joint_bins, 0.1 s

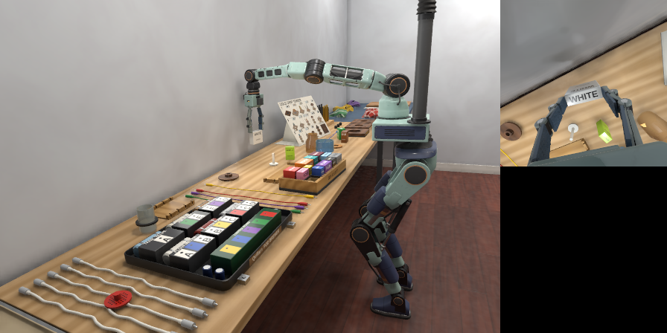R joints 160 -74 119 36 58 86 2, 723 51 921, 1 0 -100, -22 -97 0, 81. Torso joints 344. Base. Camera -107 1693 1235, 45 -85 -28, -89 -45 -7

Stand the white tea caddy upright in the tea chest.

110 140 131 158 120 118 122 139 129 128 128 128
